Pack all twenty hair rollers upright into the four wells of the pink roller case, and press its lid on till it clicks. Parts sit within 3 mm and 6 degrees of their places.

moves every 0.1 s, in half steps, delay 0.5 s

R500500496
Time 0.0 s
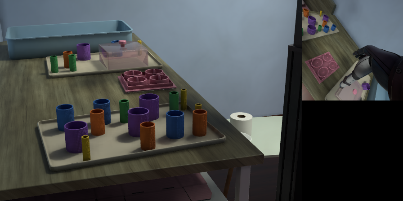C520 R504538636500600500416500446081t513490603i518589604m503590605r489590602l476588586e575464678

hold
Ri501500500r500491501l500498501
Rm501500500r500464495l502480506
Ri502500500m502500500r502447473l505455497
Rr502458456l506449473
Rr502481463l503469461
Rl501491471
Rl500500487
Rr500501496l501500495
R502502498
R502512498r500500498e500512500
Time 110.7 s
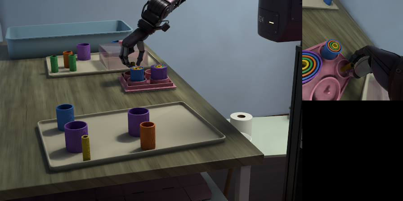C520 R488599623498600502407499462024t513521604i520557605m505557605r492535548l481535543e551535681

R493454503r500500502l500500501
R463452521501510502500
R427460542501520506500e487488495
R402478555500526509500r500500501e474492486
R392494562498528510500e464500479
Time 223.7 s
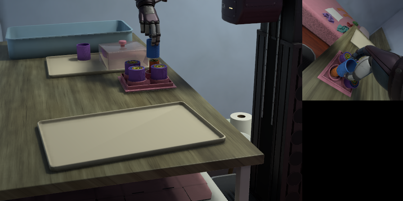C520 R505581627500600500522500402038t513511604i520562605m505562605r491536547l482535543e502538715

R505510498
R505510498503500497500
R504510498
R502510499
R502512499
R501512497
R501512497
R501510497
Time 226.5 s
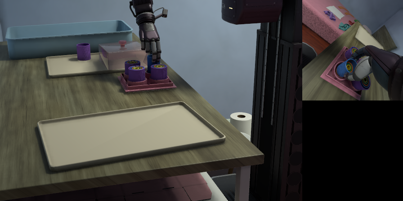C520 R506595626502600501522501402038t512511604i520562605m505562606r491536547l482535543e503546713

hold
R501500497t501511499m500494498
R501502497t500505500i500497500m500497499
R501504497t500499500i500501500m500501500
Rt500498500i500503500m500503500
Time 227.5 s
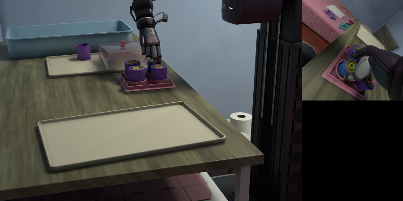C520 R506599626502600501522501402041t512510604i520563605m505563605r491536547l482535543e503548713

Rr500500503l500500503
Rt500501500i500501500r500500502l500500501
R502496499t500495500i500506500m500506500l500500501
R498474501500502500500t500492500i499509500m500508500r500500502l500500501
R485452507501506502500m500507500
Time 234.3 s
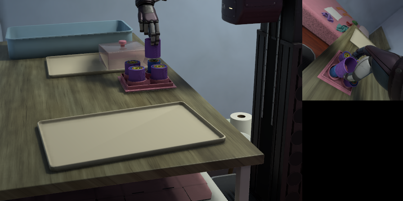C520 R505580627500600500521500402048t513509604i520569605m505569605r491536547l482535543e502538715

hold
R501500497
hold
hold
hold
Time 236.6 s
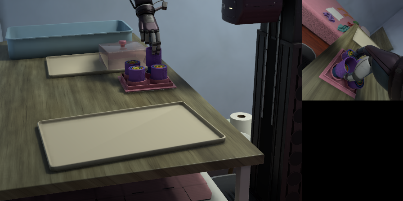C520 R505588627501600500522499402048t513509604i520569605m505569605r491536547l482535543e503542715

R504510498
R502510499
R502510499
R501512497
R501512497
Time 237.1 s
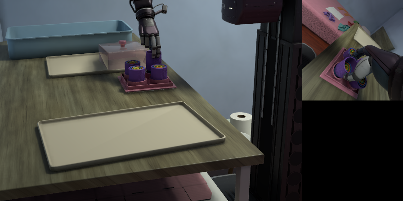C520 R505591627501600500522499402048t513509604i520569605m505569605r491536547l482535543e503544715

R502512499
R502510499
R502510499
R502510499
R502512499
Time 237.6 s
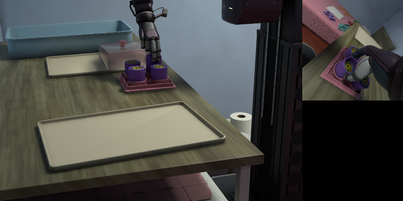C520 R505594627501600500522499402048t513509604i520569605m505569605r491536547l482535543e503546715

hold
hold
hold
R501502497t501508500i499496500m500497500
R501504497t500501500i500499500m500499500
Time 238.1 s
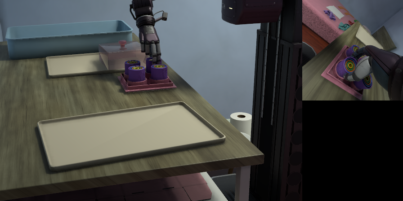C520 R505598627501600500522499402048t513509604i520569605m505569605r491536547l482535543e504548715

Rt500498500i500502500m500502500
Rt500496500i500504500m500504500
Rt500493500i500508500m500508500r500499501l500500501
R502498499l501498502
R502490499r500499505l501498504
R502480499t500499500r500499504l500499503
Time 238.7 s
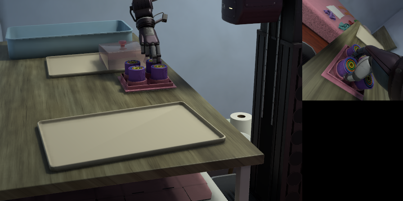C520 R505598627501600500522499402050t513507604i520570605m505570605r491536547l482535543e504548715

R502472499l500500502
R501468497r500500504l500500501
R501478497l500500501e496482502
Rr500500503l500500501
Rl501500501
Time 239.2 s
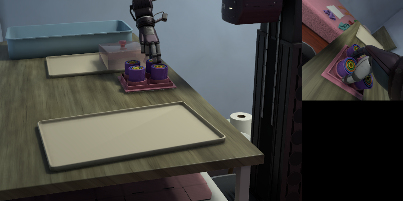C520 R505597627501600500522499402064t513501604i520578605m505578605r491534550l482533546e504548715

Rl501500501
R501498502500502500500t500505500i499495500m500495500l501500502
R490490518500506500500l500500502
R479482540500512500500t500505500i500495500m500495500
R463480569501520502500t500505500i500496500m500495500
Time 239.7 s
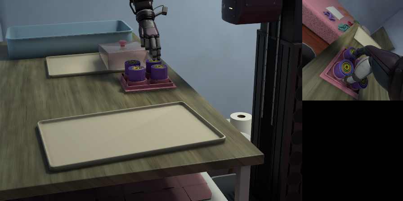C520 R505592627501600500522499402065t513501604i520578605m505578605r491534555l482533548e503544715

R448480594501528502500t500505500i500498500m500498500
R440482606500532500500t500502500i500498500m500498500
R439482609500532500500t500504500i500497500m500497500
R441482608503532501500t500499500i500499500m500499500
R440482606503532501500t500499500
R447486596500528500500
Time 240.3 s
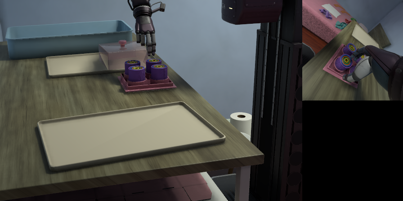C520 R499589638500600499511499401051t513508605i520571605m505571605r491534555l482533550e511541728

R452488583500524500500
R465498559503518501500
R479506536503512501500
R490506518
hold
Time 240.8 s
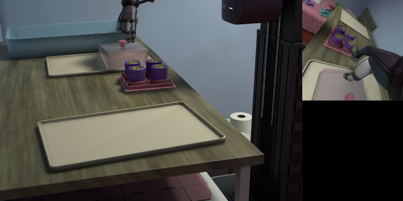C520 R483584667500600499481499402048t513509605i520569605m505569605r491534555l482533550e527536743

hold
hold
hold
hold
hold
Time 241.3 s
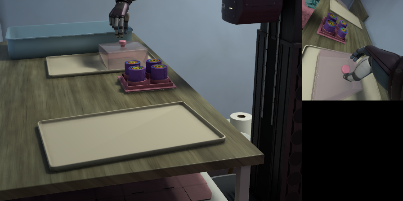C520 R476584679500600500470500405048t513509604i520569605m505569605r491534555l482533550e530535746

R499510498t500505500i500495500m500495500
R499522498
R499530498t500505500i500495500m500495500e494500496
R499530498t500504500i500495500m500494500
R499520498t500504500i500495500m500495500
R502512499t500504500i500495500m500494500
Rt500504500i500495500m500494500
Rt500504500i500495500m500494500
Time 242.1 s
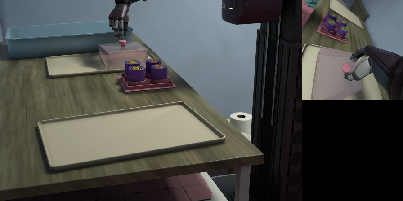C520 R476587679500600500470500405041t513512605i520566605m505566606r491534555l482533550e530536745

Rt500504500i500495500m500497500
Rt499500500i500494500m500500499
Rt500504499i500498499m500497498
Rt500510498i499496499m500494498r500500499l501500499
Rt501513497i499496498m500493498r500500497l501500498
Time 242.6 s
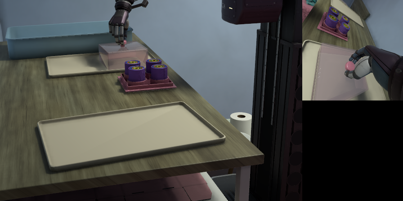C520 R476592679500600500470500405027t513518605i520558605m505557606r491534555l482533550e529536745

hold
Ri499495498l501500498
Rr500500498l501500498
R501496497r500500498
R502482495r500500498l500500498
R502464490
R508448468500502500500r500500498l500500498
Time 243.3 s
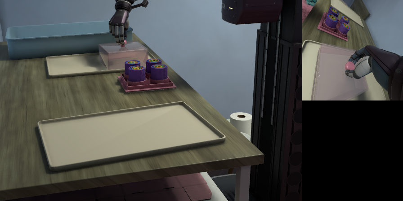C520 R476592679500600500470500405023t513520604i520555605m505555605r491534553l483533547e529536745

R514438443
R516434425500504500500t501513497i499494499m500493498r500501498l500501498
R521436411500504500500t501515496i499493498m500492497
R527454404500504500500t501516496
R531472398500504500500r500501499l500501499
R536486394500506500500e442492445
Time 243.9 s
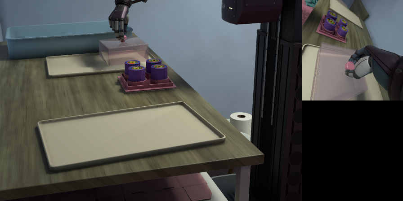C520 R477583675500600500469500405023t513520604i520555605m505555605r492534550l482533545e527534744

R537494393500506500500r500501499
R542498393500506500500
R545498396498506501500
R545498401
R545500410498504501500
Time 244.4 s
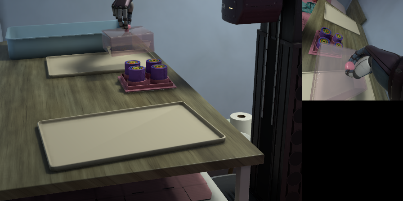C520 R483571651500600500466500406022t513520604i520555605m506555605r492535548l482534543e513532732

R535504432500504500500
R524506456
R512504479
R506502493
R504500498
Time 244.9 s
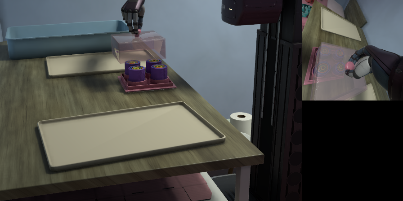C520 R493571626500600500461500408022t513520604i520555605m506555605r492536547l482535542e501532714

hold
hold
hold
hold
hold
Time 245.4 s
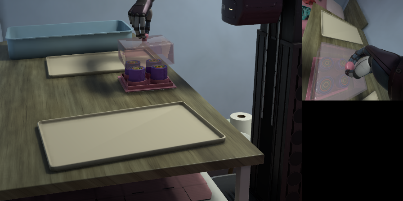C520 R498572616500600500460500409022t513520604i520555605m506555605r492536547l482535542e497533703

R502502499
R502506499500502500500
R503510501
R502510499
R502510499
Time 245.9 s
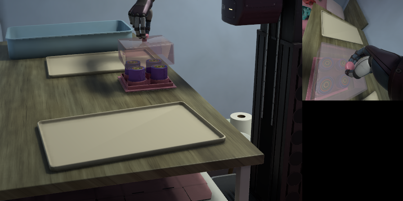C520 R498572615500600500460500408022t513520604i520555605m506555605r492536547l482535542e497534703

R504510498
R504510498501500502500
R504510498
R504510498
R504510498
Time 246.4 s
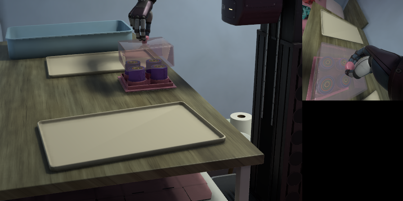C520 R498575616500600500459500409022t513520604i520555605m506555605r492536547l482535542e497535704

R503510497499500503500
R503510497
R504512498
R504512498501500502500
R504510498
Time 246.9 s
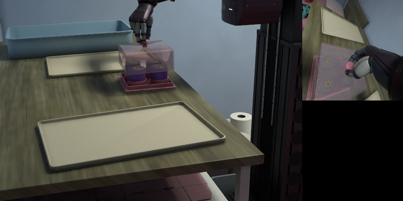C520 R498577616499600500459500409022t513520604i520555605m506555605r492536547l482535542e497537704

R504510498
R502510499
R502510499
R502510499
R502510499
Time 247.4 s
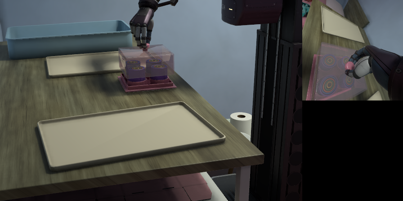C520 R498581616498600500459499409022t513520604i520555605m506555605r492536547l482535542e497539703

R502510499
R502512499
R502512499
R501510497
R501510497
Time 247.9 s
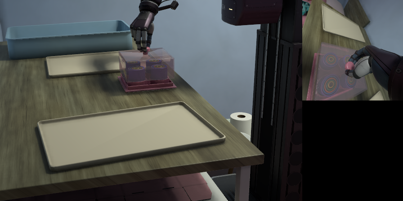C520 R499584616498600500459499409022t513520604i520555605m506555605r492536547l482535542e498541703

R504510498
R504510498
R502510499501500502500
R502508499
hold
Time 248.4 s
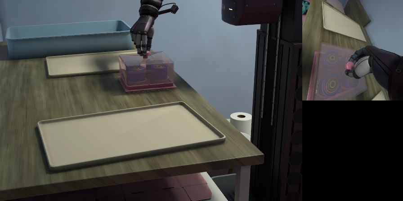C520 R498587616497600500459499409022t513520604i520555605m506555605r492536547l482535542e498543704

hold
R502502499t502521494i499491498m499490497l500500501
R502506499t503531487i498486495m499485494
R502512499t503532487i498485495m499484494
R501514497t503532486
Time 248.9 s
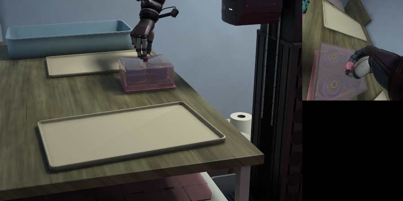C520 R499590616497600501459499409022t513520604i520555605m506555605r492536547l482535542e498545703

R499516498m499483493
R499516498
hold
R499518498
hold
Rt504532487i498484494r500501500l500500499
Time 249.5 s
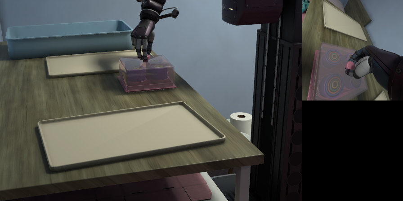C520 R499590616496600500459499409021t513521604i520554605m504555605r492536547l481535543e498546703

hold
R500518500
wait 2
R500510500t502522493i498490497m501489496
R500500500t500505499i500498499m500497499
R500500500t500498500i500501500m500501500
Rt500497500i500503500m499503500
Rt500495500i500506500m499507500r500500501l500500501
R500496500t500482500i500520500m500521499r500498503l501498502
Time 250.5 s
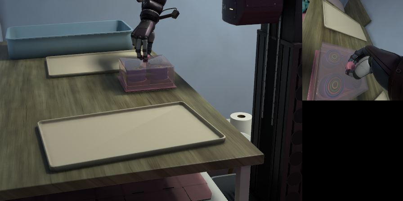C520 R499590615496600500459498409021t512521604i520553605m503554605r492536547l481535542e498546703

R499476498t500482500i500523500m501521500r500497504l500499503
R501454497t500488500i499515500m502514500r500499504l501498503
R503428497r500500503l501500504
R501408497r500500503e493436494
R501400497l500500502
